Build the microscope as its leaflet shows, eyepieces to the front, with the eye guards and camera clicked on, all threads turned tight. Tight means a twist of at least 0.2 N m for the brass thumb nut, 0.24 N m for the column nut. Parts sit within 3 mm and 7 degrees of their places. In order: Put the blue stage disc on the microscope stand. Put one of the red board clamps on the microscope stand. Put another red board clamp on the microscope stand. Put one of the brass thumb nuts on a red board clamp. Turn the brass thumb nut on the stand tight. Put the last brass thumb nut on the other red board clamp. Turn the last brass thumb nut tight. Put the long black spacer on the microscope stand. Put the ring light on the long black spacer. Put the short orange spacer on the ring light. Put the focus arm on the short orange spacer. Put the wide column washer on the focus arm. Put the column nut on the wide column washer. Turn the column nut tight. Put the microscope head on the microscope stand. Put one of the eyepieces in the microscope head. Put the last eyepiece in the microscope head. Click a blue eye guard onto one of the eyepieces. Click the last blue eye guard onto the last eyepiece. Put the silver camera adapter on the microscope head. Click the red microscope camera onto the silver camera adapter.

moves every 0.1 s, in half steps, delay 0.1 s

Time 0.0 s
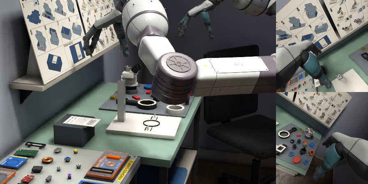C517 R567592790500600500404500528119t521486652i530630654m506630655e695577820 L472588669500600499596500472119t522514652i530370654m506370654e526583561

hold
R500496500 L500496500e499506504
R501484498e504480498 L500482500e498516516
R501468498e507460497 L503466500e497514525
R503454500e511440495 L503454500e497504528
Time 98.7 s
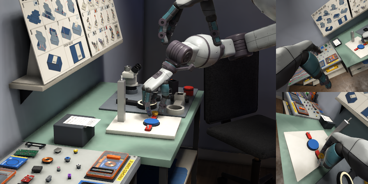C517 R516650685500600500410500457014t521533653i524582656m509555588e616604781 L538557567500600500598500478119t522514652i530370654m506370654e631552484

Rt484507500i514494500
Rt485509500i513491500
Rt493509499i507491499
R505502496498498499500t501509500i500487498
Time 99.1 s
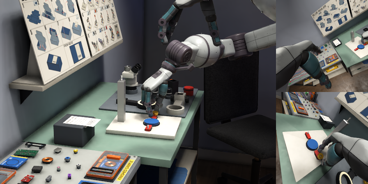C517 R516650685500600501409500458008t503540653i541581657m509555588e616604781 L537557567500600500598500478119t522514652i530370654m506370654e631552484

Rt507509500i495484497
Rt507508499i493484496
Rt506503500i493486497
Rt507501500i494487496
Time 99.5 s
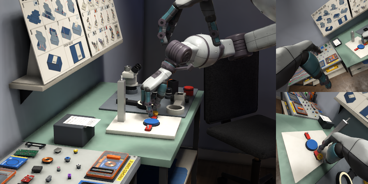C517 R515650685499600500409499458000t506547653i539579657m509555588e616604781 L537557567501600500598499478119t522514652i530370654m506370654e631552484

Rt508500500i494489496
Rt509500499i494491496
Rt511500499i494493496
Rt512500499i494494497
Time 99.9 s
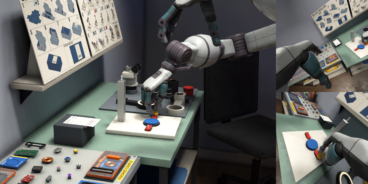C517 R516650685500600500409500458000t509545652i533576656m509555588e617604781 L537557567501600500598499478119t522514652i530370654m506370654e631552484

Rt513502499i494493498
Rt512503499i495493498
Rt510505499
Rt505495501i499502500
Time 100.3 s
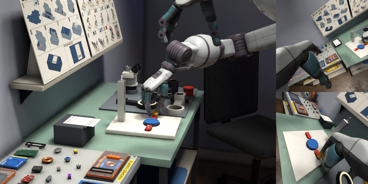C517 R516651685500600500410500457006t517539652i524578655m509555588e617604781 L537557567500600500598500478119t522514652i530370654m506370654e631552484

Rt503493501i500505500
Rt500495500i502504500
Rt493499500i508501500
Rt486504500i513496500
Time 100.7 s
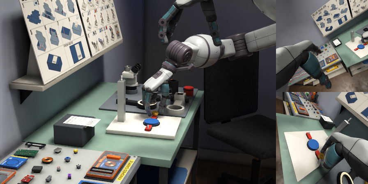C517 R517650684500600500410500457015t520533653i525582655m509555588e617604781 L538557567500600500598500479119t522514652i530370654m506370654e632552484

Rt484508500i514492500
Rt489509500i509491500
Rt498509499i502488498
Rt505509499i496485497
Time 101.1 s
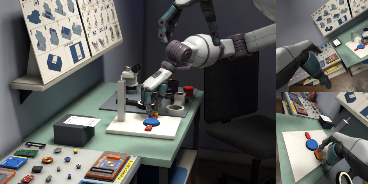C517 R515650686500600500409500458006t502541653i542581657m509555588e617604781 L537557567501600500598499478119t522514652i530370654m506370654e631552484

Rt508509499i493483496
Rt507504500i494486496
Rt507502500
Rt508501500i495488496
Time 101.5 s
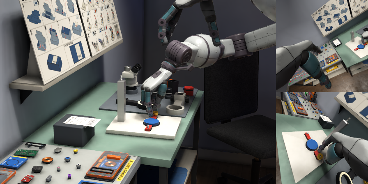C517 R515650685499600500409499458000t507547653i538578657m509555588e617604781 L537557567501600500598499478119t522514652i530370654m506370654e631552484

Rt509500500i494490497
Rt510500500i493491497
Rt511500499i493493497
Rt512502499i494493497
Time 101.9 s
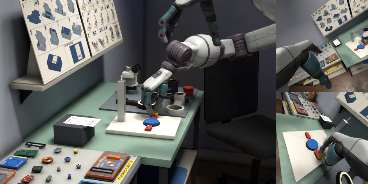C517 R516650685500600500409500458001t510544652i532576656m509555588e617604781 L537557567500600500598499478119t522514652i530370654m506370654e631552484

Rt512503499i494493498
Rt511505499
Rt507505499i498493498
Rt505500500i500499499
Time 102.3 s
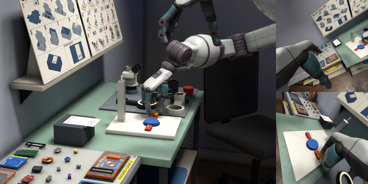C517 R516650685500600500410500457007t518539653i524578656m509555588e617604781 L537557567500600500598500478119t522514652i530370654m506370654e631552484

Rt503494500i500504499
Rt503494500i501504500
hold
hold
